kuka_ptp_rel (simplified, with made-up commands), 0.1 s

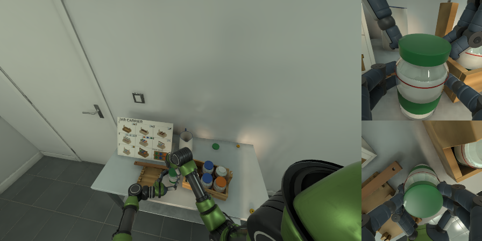R joints -10 1 115 11 -77 162, 509 -129 121, 1 -2 -100, -88 -48 0, 48, tips 0 -33 145, 12 30 145, -12 35 146. L joints -17 5 70 82 -83 -6, 502 -121 68, 47 -86 -20, -88 -48 0, 64, tips 0 40 144, 12 -41 147, -12 -41 147. Torso joints 704. Base. Head -20 41. Camera 112 -29 878, 71 -26 -65, -34 -94 0

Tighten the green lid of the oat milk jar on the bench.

R: PTP_REL {A1 -0.02, A2 -0.02, A3 0.05, A4 -0.03, A5 -0.01, A6 0.03}
R: GRIP(48.4)
R: SET_thumb({thumb_x 0.0, thumb_y -5.7, thumb_z 1.0})
R: SET_index({index_x 0.0, index_y 4.3, index_z 0.5})
R: SET_middle({middle_x 0.0, middle_y 5.3, middle_z 0.5})
L: PTP_REL {A1 0.00, A2 -0.04, A3 0.06, A4 0.00, A5 0.00, A6 0.01}
L: GRIP(48.9)
